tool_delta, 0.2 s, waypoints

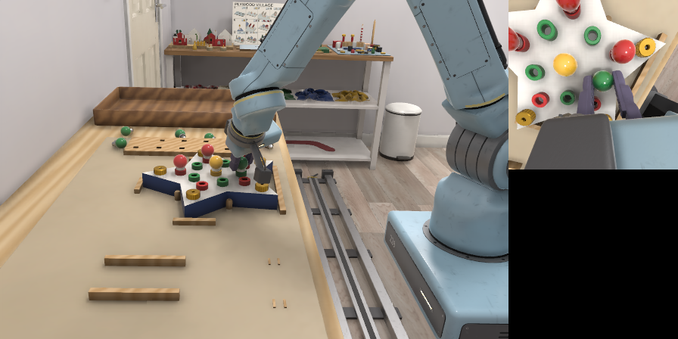R -24 345 860, -18 85 50, 80 -16 57, 25. Base. Camera 1181, 1 38 92, 100 -3 0

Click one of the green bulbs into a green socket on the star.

R500500501501498500510 B500500500
